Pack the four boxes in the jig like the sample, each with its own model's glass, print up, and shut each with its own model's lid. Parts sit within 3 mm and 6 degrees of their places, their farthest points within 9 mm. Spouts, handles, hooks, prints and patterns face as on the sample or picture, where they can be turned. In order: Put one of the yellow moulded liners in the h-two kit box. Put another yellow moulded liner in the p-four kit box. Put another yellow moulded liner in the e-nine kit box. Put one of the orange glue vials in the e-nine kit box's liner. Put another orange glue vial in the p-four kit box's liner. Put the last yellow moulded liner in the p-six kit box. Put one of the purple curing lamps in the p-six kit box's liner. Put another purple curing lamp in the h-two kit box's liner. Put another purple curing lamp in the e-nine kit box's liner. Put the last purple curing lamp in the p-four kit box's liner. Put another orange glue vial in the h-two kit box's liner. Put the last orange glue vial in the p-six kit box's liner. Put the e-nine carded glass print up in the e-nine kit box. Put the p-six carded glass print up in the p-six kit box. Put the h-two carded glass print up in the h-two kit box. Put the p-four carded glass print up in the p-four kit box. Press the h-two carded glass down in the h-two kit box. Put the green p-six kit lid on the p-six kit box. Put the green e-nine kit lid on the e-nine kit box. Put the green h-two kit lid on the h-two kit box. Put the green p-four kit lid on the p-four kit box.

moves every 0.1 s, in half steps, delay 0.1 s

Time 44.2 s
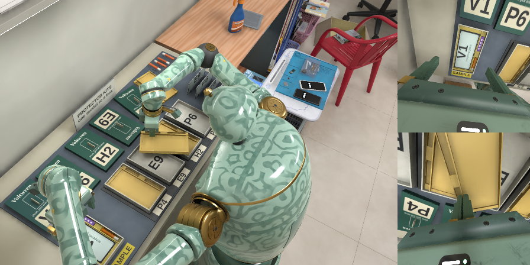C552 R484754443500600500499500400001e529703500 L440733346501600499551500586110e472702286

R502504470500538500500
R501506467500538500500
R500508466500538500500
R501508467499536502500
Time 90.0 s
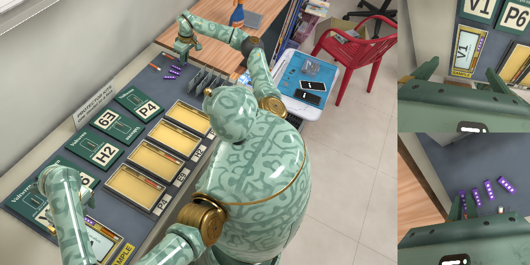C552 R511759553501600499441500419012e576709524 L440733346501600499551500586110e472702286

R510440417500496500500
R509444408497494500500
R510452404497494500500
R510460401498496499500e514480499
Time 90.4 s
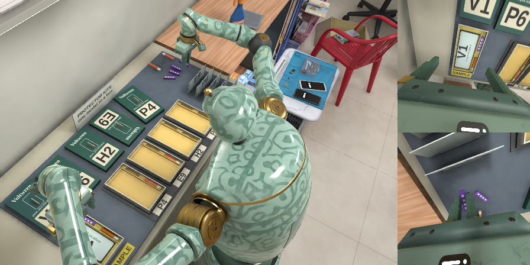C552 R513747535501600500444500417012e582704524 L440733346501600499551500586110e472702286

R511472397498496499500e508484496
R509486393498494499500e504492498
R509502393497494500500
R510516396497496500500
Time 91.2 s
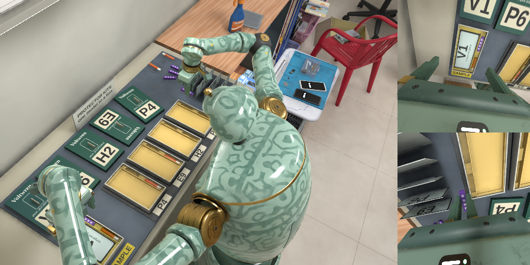C552 R517750494501600500449501414012e582704524 L440733346501600499551500586110e472702286

R504530467
R504518480500498500500
R502508491
R501502496
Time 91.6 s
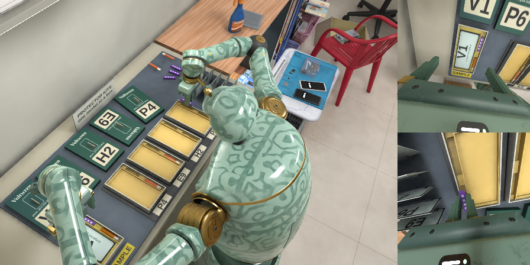C552 R517756488501600500451500413012e579707524 L440733346501600499551500586110e472702286

hold
hold
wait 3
R502508501
R500518503
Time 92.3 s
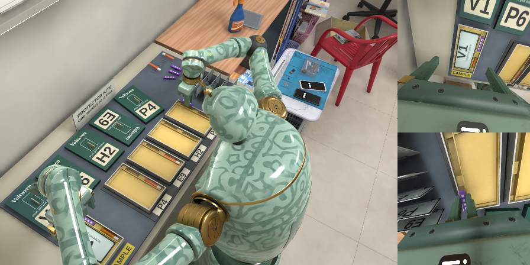C552 R517756487501600500451500413012e579708524 L440733346501600499551500586110e472702286

R500520503
R502514501
R501508498
R500502497
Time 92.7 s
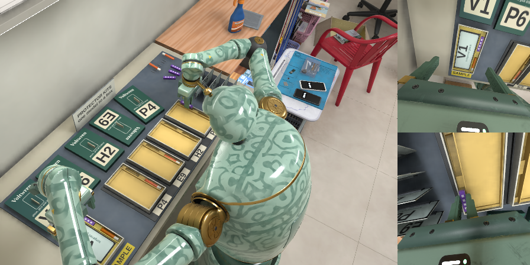C552 R517760488501600500451500413012e579709524 L440733346501600499551500586110e472702286

hold
hold
R501498498
hold
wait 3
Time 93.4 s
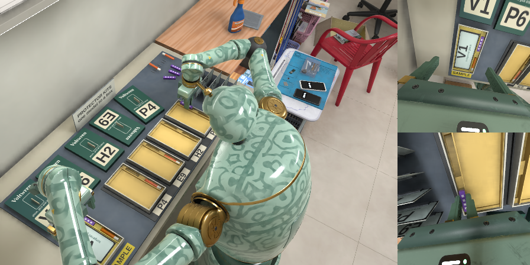C552 R517760488501600500451500413012e579710524 L440733346501600499551500586110e472702286

R501500498500500500510
hold
hold
hold
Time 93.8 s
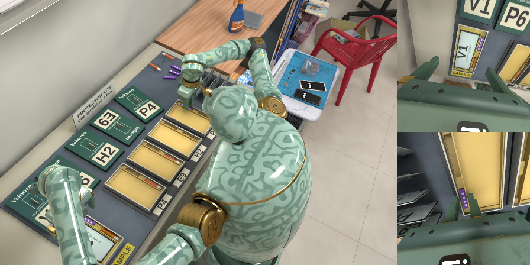C552 R517760487501600500451500413022e579710524 L440733346501600499551500586110e472702286

R500486503
R500462506
R496446523502500501512
R488438555
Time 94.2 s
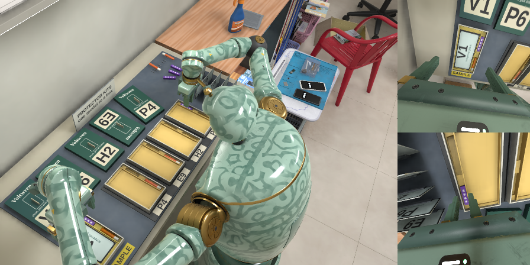C552 R517755489501600500451500413022e579708524 L440733346501600499551500586110e472702286

R484444581
R481456594
R480476601500498500500
R479500605
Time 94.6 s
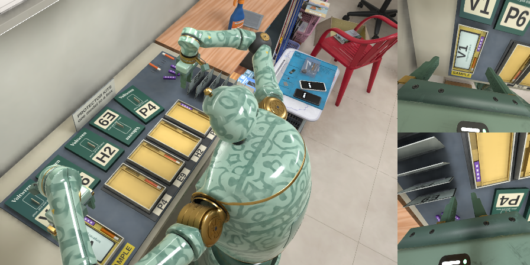C552 R513744506500600499451500413034e582703523 L440733346501600499551500586110e473702286

R479522605
R479534603
R481540597503498500500
R482542592503498500500
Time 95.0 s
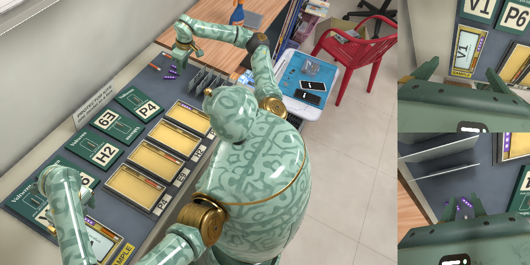C552 R508749529501600498452499412034e580704524 L440733346501600499551500586110e473702286

R484540584
R486532569
R492522550
R494516532
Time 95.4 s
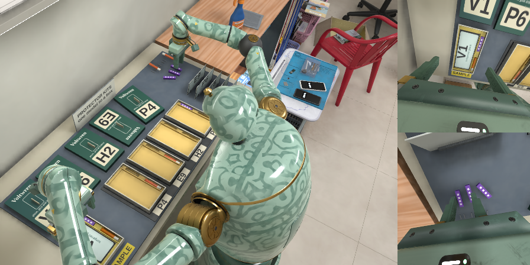C552 R505756545501600499452499412034e574707523 L440733346501600499551500586110e473702286

R497510519
hold
hold
hold
hold
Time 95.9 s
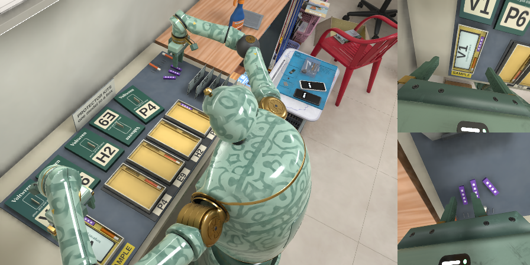C552 R504758549501600499452500412034e571708523 L440733346501600499551500586110e472702286

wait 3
R500508500500500500489
R502516501
R502518501
R502516501
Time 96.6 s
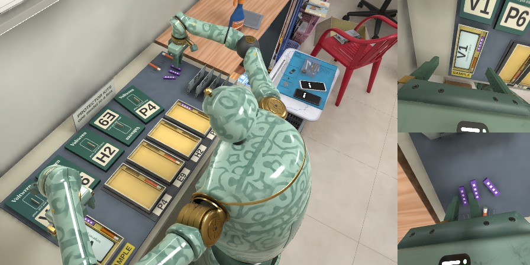C552 R504760549501600500452500412023e571708523 L440733346501600499551500586110e472702286

R501522498
R501526498
R500518500
hold
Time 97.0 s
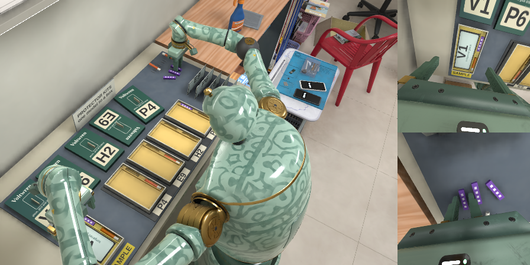C552 R504765549501600500452500412023e571711524 L440733346501600499551500586110e472702286

hold
R501498498500500500485
hold
hold
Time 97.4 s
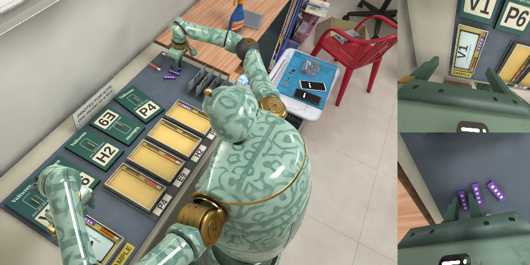C552 R504766549501600499452500412012e571711524 L440733346501600499551500586110e473702286

hold
R502494501500500500496
R501474498
R501456490
R499458455
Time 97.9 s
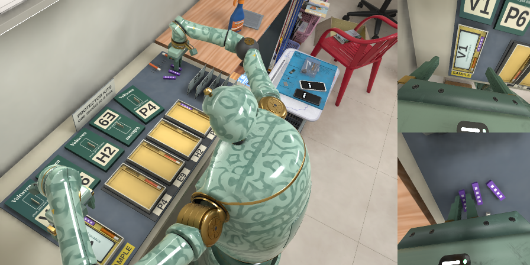C552 R504764549501600499452500412012e571710524 L440733346501600499551500586110e472702286

R499470418
R498482399e520490501
R498488394e508488499
R498490391
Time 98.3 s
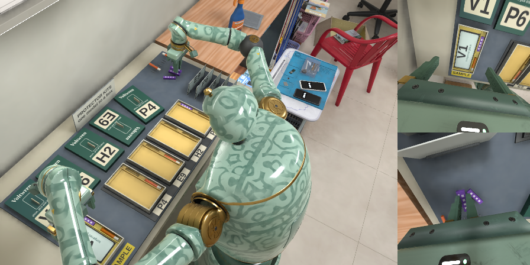C552 R504757534501600500452501412012e575707524 L440733346501600499551500586110e472702286

R498490391
R498492391497502500500
R495490391
R498490391
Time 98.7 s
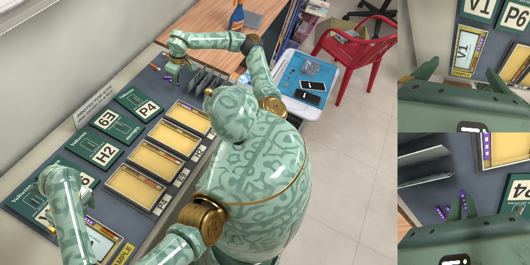C552 R503755511501600500452501412012e574706523 L440733346501600499551500586110e473702286

R499490389
R498492391
R498496391
R497504395497502500500
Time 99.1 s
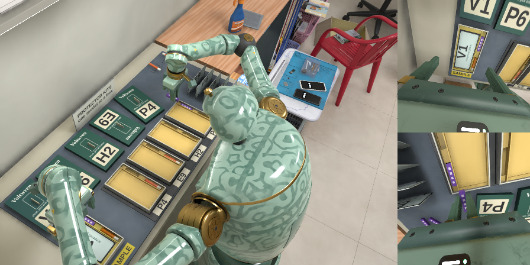C552 R502753487501600500451501413012e565705521 L440733346501600499551500586110e473702286

R496508402
R499510418
R500510435
R500508456
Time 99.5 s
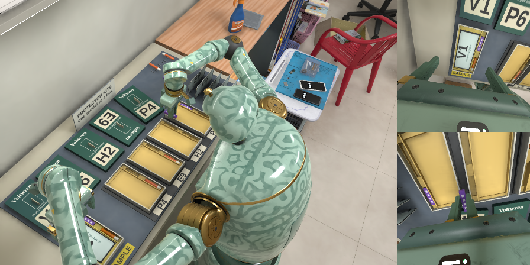C552 R501754467501600500451500413012e553706517 L440733346501600499551500586110e473702286

R499504473
R500502487
hold
R501500498
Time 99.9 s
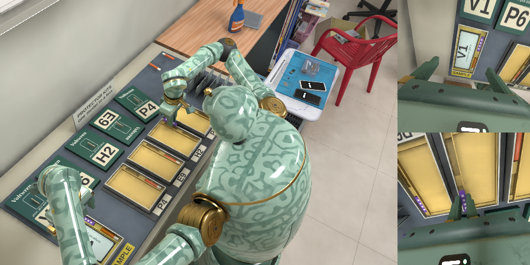C552 R501756460501600499451500413012e548707515 L440733346501600499551500586110e473702286

hold
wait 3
R502510504
R504520508
R503520505502502501500
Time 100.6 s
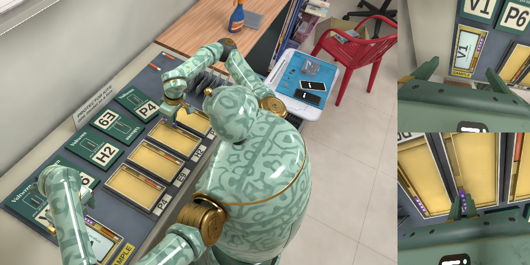C552 R501757460501600499451500413012e548708515 L440733346501600499551500586110e473702286

R502514501
R501508498
R500502497
hold
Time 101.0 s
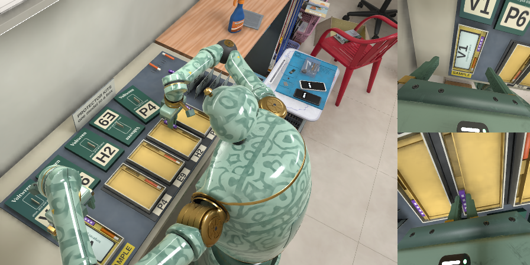C552 R502760461500600500450500413012e549710516 L440733346501600499551500586110e473702286

hold
hold
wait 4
R500500500500500500510
hold
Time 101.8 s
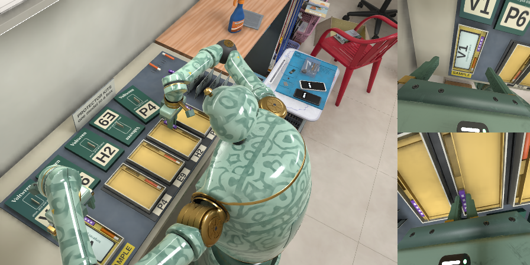C552 R501760461500600500450500413012e548710515 L440733346501600499551500586110e473702286

hold
hold
R500488503
R502466507
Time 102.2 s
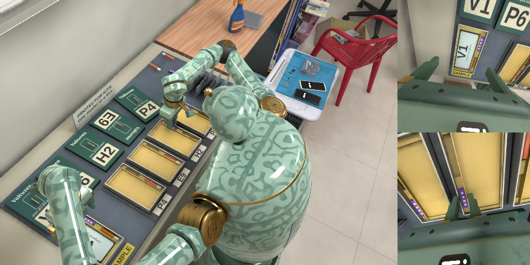C552 R501760461501600500450500413022e548710515 L440733346501600499551500586110e473702286

R503460531500498500512
R502476569500496500500
R503494599500496500500
R502500609500496500500
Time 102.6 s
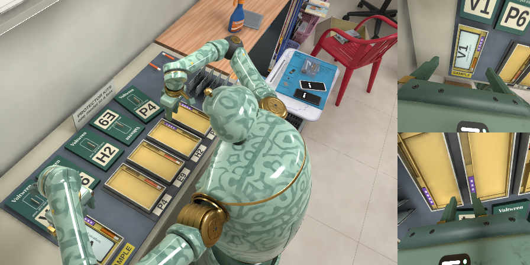C552 R501754471500600500452500413034e554706518 L440733346501600499551500586110e473702286

R502500609500494500500
R502500609503494500500
R502500609503496500500
R501500608503496500500
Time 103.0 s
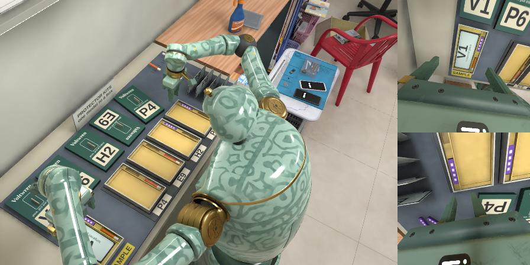C552 R502754495501600499455500411034e567706522 L440733346501600499551500586110e473702286

R502500609503494500500
R502502609502494501500
R502504606502496501500
R500508602503496500500
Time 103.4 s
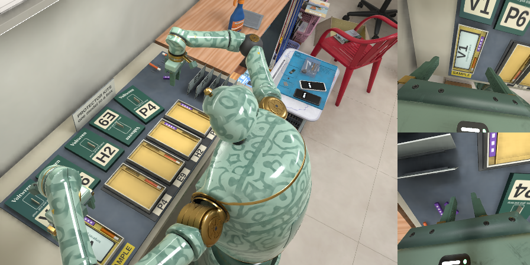C552 R502755519500600499458499409034e574706523 L440733346501600499551500586110e473702286

R501512589
R502512572503498500500
R502510554
R500508534500498500500
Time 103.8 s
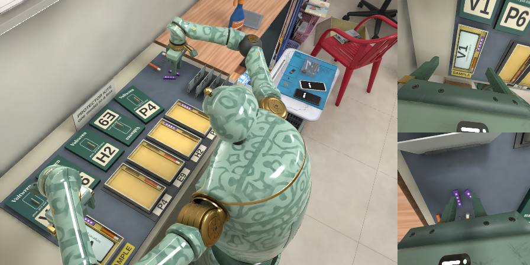C552 R503757537501600500460500408034e573707523 L440733346501600499551500586110e473702286

R499504517500498500500
R499500507
hold
hold
hold
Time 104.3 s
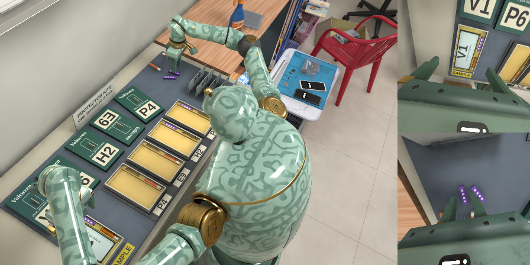C552 R502758541501600499461500408034e572707523 L440733346501600499551500586110e473702286

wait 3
R499508502500500500489
R497516503
R495518503
R496516502
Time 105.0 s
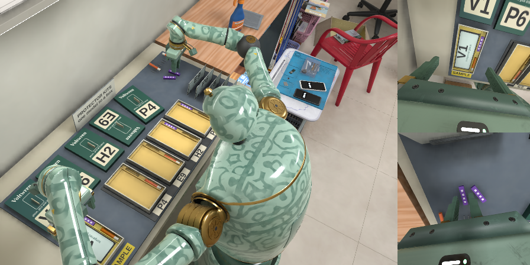C552 R502760541501600499461500408023e571708523 L440733346501600499551500586110e473702286

R497522500
R500526500
R501518498
hold
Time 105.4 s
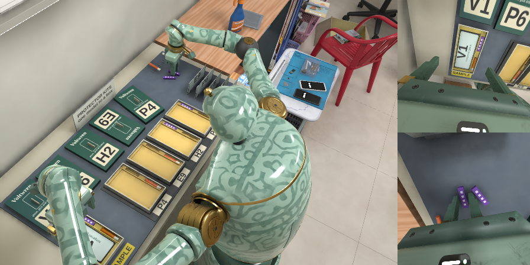C552 R501765542501600500461500408023e571710523 L440733346501600499551500586110e473702286

hold
R500498500502500501485
hold
hold
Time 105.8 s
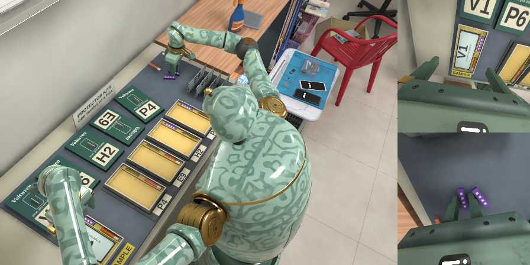C552 R501766541500600500461500408018e571711523 L440733346501600499551500586110e473702286

hold
R503494500
R501476498500500500496
R499458492
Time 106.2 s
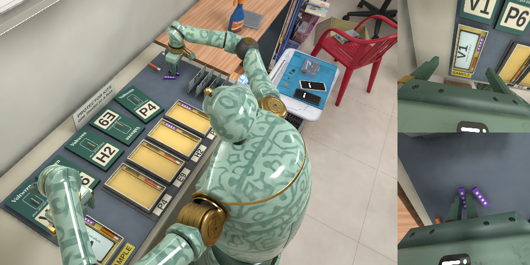C552 R501765541500600500461500408012e571711524 L440733346501600499551500586110e473702286

R494460458
R489472423500502500500
R487482403
R485488396498504499500
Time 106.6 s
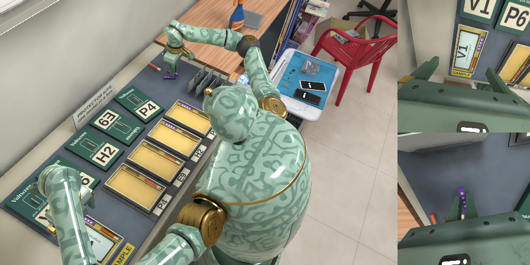C552 R499758530500600501460501408012e571707523 L440733346501600499551500586110e473702286

R484492395497504500500
R485494396497504500500e477492493
R487492395
R485492393498502499500
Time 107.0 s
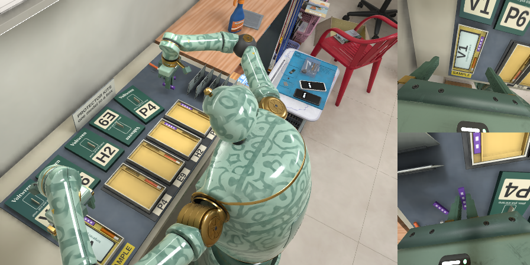C552 R496756508500600501458501409012e567706522 L440733346501600499551500586110e473702286

R484492395498504499500
R485492396
R487492395499502502500
R485492396499504502500
